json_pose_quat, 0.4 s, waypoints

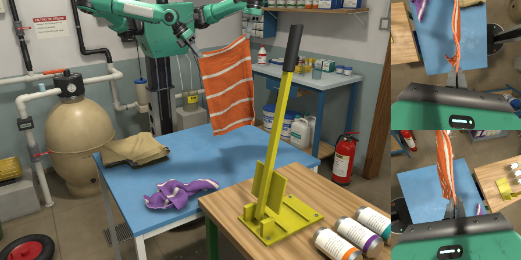R 659 -96 1317, 35 46 -82, 93 -22 28, 4. L 698 139 1382, -6 -21 -98, -95 31 0, 3. Base. Camera 1905 -784 1586, -81 42 -41, 48 88 -5
{"right": {"position": [0.659, -0.096, 1.317], "rotation": [0.062, -0.722, -0.622, -0.297], "gripper": 0.004}, "left": {"position": [0.698, 0.139, 1.382], "rotation": [0.086, 0.585, -0.804, 0.065], "gripper": 0.003}, "base": [0.000, 0.000, 0.000]}

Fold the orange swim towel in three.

{"right": {"position": [0.673, -0.097, 1.338], "rotation": [0.053, -0.718, -0.665, -0.197], "gripper": 0.007}, "left": {"position": [0.695, 0.147, 1.372], "rotation": [0.091, 0.641, -0.758, 0.079], "gripper": 0.000}}
